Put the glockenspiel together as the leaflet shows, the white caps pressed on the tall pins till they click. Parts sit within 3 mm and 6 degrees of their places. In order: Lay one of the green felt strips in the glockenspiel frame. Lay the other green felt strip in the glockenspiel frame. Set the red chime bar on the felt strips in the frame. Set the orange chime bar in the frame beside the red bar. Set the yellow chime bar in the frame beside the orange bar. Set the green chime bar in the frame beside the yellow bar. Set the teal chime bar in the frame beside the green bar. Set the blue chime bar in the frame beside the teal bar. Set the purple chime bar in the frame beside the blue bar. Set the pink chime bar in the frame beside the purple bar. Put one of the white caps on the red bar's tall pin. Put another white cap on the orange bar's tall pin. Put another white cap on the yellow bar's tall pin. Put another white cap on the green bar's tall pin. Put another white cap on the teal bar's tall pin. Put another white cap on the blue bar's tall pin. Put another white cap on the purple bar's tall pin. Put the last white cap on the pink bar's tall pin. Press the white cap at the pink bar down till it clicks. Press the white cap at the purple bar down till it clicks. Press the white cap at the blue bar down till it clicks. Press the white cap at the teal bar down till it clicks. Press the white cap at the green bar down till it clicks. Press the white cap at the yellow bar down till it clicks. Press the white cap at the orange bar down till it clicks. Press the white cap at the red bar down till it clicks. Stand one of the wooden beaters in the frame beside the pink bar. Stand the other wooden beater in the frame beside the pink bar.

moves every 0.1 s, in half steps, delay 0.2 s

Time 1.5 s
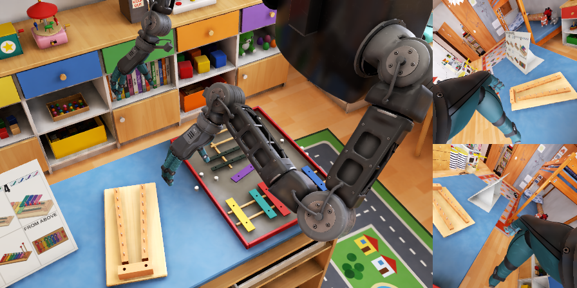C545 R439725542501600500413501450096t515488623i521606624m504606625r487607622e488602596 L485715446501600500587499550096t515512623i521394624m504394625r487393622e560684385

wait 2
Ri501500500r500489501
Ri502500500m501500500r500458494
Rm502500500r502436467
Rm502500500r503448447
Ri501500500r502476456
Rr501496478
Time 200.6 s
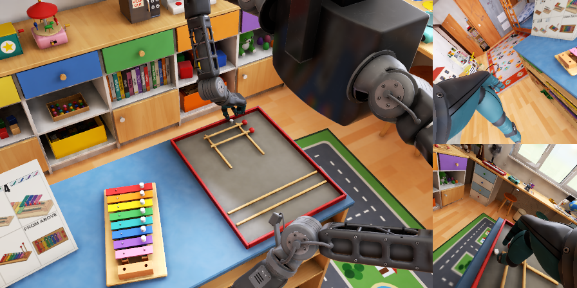C545 R522778570498599510586497550012t515528624i515566626m506543574r490540566e488659598 L521732361500600500586500550096t515512623i521394624m504394625r487393622e626653350

R499510504
R500512500
R501512498
R500512500
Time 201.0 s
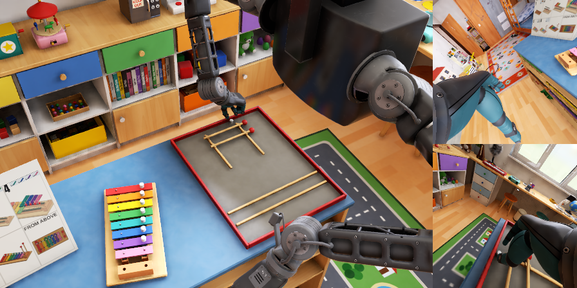C545 R521780572498599511586496550012t515528624i515566626m506543574r490540566e488659597 L521732361500600500586500550096t515512623i521394624m504394625r487393622e626653350

R500512500
R500512500
R500512500
R500512500
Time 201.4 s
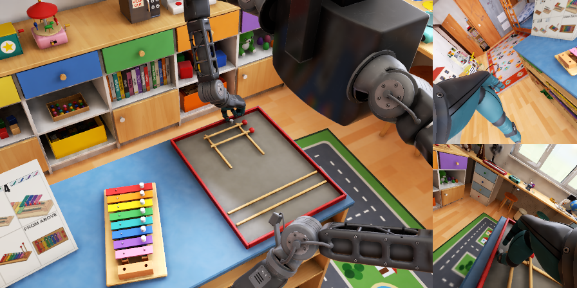C545 R521782572498599511586496550012t515528624i515566626m506543574r490540566e488661596 L521732361500600500586500550096t515512623i521394624m504394625r487393622e626653350

R500512500
R500512500
R500510500
R500508500
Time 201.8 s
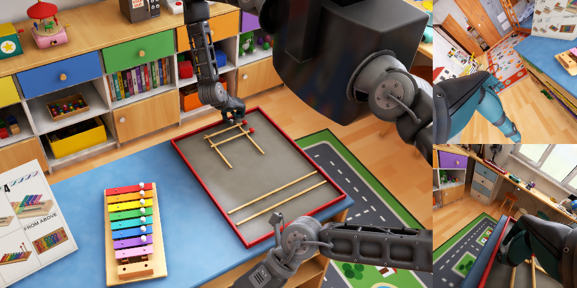C545 R521785572498599511586496550012t515528624i515566626m506543574r490540566e487663596 L521732361500600500586500550096t515512623i521394624m504394625r487393622e626653350

hold
hold
R500498500t500503500i501495500
Rt500505500i501494500
R498498499i501494500
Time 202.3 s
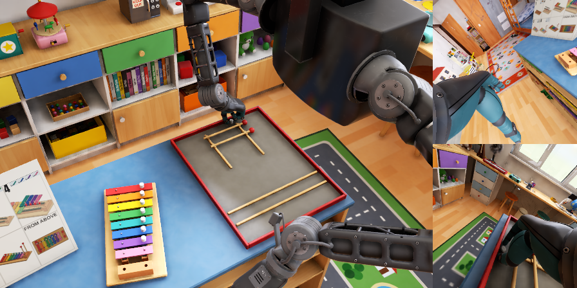C545 R521786572498599510586497550012t515528624i515566626m506543574r490540566e487664595 L521732361500600500586500550096t515512623i521394624m504394625r487393622e626653350

Rt499504500i500494500
R500498500t499504500i500494500
Rt500502500
Rt501505499i501495498
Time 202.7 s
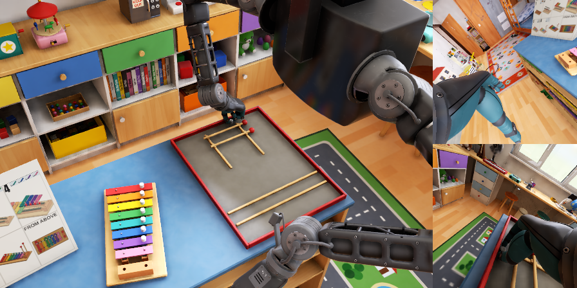C545 R521785572498599511586496550004t515532624i516560626m506543574r490540566e487664595 L521732361500600500586500550096t515512623i521394624m504394625r487393622e626653350

R500496500t502510497i502490496m500500497r500500497
R499470496t501514495i502487494
R493444488500504500500t501513495i502488495m500500497r500500497
R479444457500516500500t501514495i502487495m500500497r500500497
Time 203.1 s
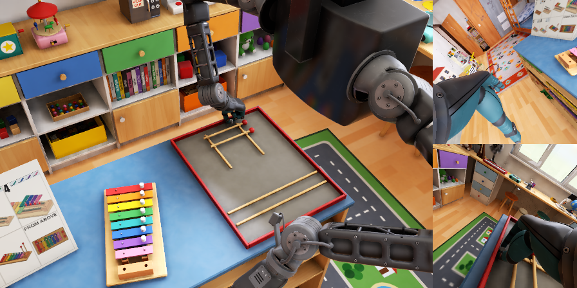C545 R521784572498599510586496550002t515533625i516557626m506543573r490540564e488662596 L521732361500600500586500550096t515512623i521394624m504394625r487393622e626653350

R462464421500528500500m500500497r500500497
R452484395500536500500m500500497e473516476
R451492393500538500500t501513496m500500497r500501497e467524468
R449494394500538500500
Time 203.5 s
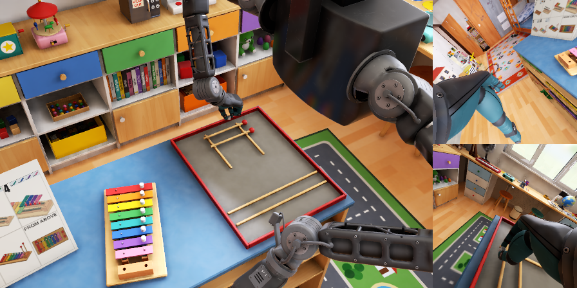C545 R517775563499599511591497541002t515534624i516557625m506544570r490540561e488658597 L521732361500600500586500550096t515512623i521394624m504394625r487393622e626653350

R449496392498538499500m500500497r500501497
R450496390498538499500
R451496393498538499500m500500497r500501498
R451494393500538500500
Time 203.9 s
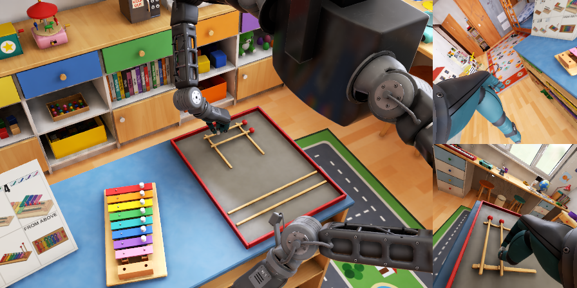C545 R507774541502599511599497515002t515534624i516557625m507544567r490541558e481664590 L521732361500600500586500550096t515512623i521394624m504394625r487393622e626653350

R451494393500538500500
R449494392498538499500t502514496m500501498r500501499
R449494394498538501500e476522452
R449494394498538501500e477520450
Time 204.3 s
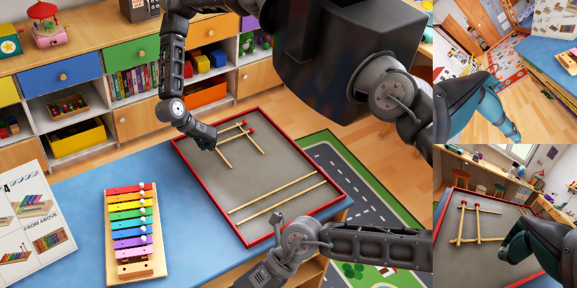C545 R497773519505599510599496488002t515534624i516557625m507544564r490542556e476670581 L521732361500600500586500550096t515512623i521394624m504394625r487393622e626653350

R451494393499538502500e479522448
R451496393500538500500e482524447
R451496395498538499500e484522448
R451494395498538501500
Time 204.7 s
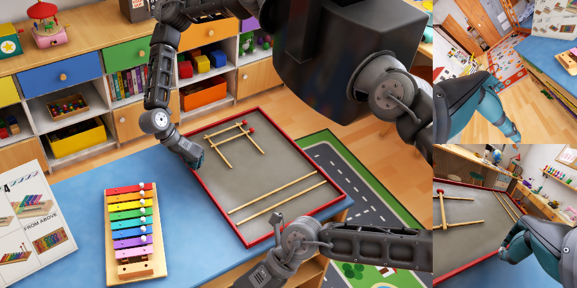C545 R485772494507599508591497458002t515534624i516557625m507545562r490543555e470676568 L521732361500600500586500550096t515512623i521394624m504394625r487393622e626653350

R451494395499538502500
R451494393500538500500
R451494393498538499500
R451494395498538501500e489512435
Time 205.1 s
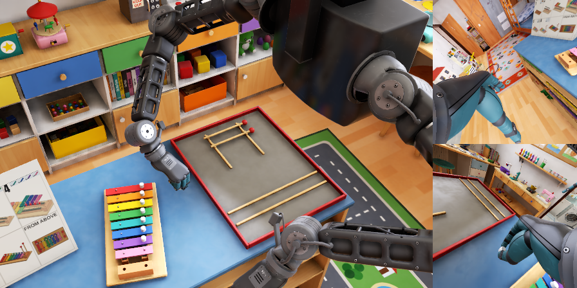C545 R475771472509599506576497435002t515534624i516557625m507545562r490543555e467681555 L521732361500600500586500550096t515512623i521394624m504394625r487393622e626653350

R451494395499538502500e490508431
R449494394499538502500e494508426
R451494393498536501500e498508425
R452496395498536501500
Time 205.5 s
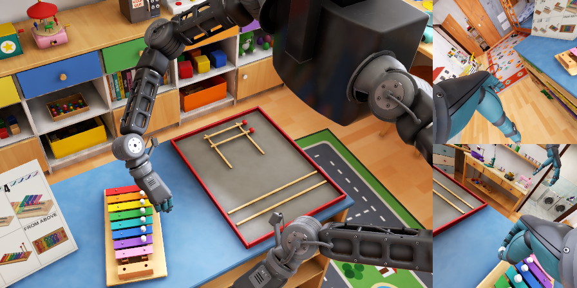C545 R465770450511599503556497417002t515534624i516557625m507545562r490543555e466683541 L521732361500600500586500550096t515512623i521394624m504394625r487393622e626653350

R455500402499536502500
R466516428499526502500
R480532459499516502500
R494528486
